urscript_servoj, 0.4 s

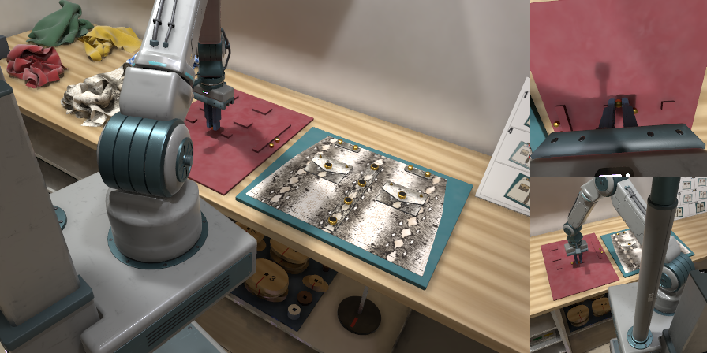R joints -33 47 9 102 -13 32 39, 458 331 53, 0 0 -100, -19 98 0, 12. Torso joints 523. Base. Camera -211 -485 712, 58 53 -62, 70 -72 4
servoj([-0.5707, 0.8232, 0.1631, 1.7768, -0.2275, 0.5572, 0.6841])
rq_move(227)
set_torso([0.523])
set_base([0.000, 0.000, 0.0000])

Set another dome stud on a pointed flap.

servoj([-0.3575, 0.7455, 0.1870, 1.8319, -0.2282, 0.5859, 0.4961])
rq_move(255)
set_base([0.000, 0.000, -0.0004])
